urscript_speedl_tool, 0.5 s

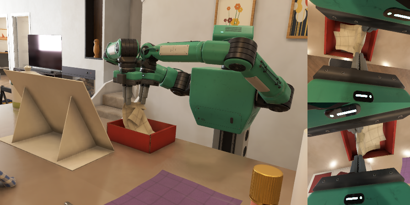R -94 205 996, 3 100 3, 82 0 -58, 2. L -37 213 1060, -12 97 -19, -81 1 58, 3. Base. Camera 1286, 1 20 98, 100 -6 0

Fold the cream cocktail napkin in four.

speedl(in_tool([0.001, 0.029, -0.041, 0.00, 0.00, 0.02]), a=5) # right
rq_move(244) # right
speedl(in_tool([0.011, -0.024, -0.044, -0.01, -0.01, 0.00]), a=5) # left
rq_move(255) # left
set_base([0.000, 0.000, 0.000])
